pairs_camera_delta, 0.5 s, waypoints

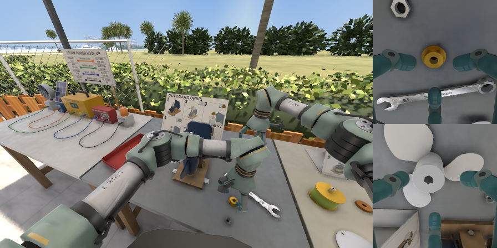R 333 92 632, 0 85 52, -73 35 -58, 70, tips 0 -43 145, 37 22 145, -38 22 145. L 190 281 484, 0 85 52, -85 -28 46, 49, tips 0 32 134, 28 -16 135, -28 -16 135. Base. Camera 534, 0 -85 -52

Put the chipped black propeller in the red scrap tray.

R: position x=+0 y=+0 z=-1 rotation rx=+0.1 ry=+0.0 rz=+0.0 grip=-1 thumb thumb_x=+0 thumb_y=+0 thumb_z=+0 index index_x=-1 index_y=+0 index_z=+1 middle middle_x=+0 middle_y=+0 middle_z=+0 | L: position x=-29 y=-185 z=-89 rotation rx=+0.0 ry=+0.0 rz=+0.1 grip=+21 thumb thumb_x=+0 thumb_y=+11 thumb_z=+11 index index_x=+9 index_y=-5 index_z=+10 middle middle_x=-9 middle_y=-5 middle_z=+10 | base forward=+0 left=+0 turn_left=+0.0
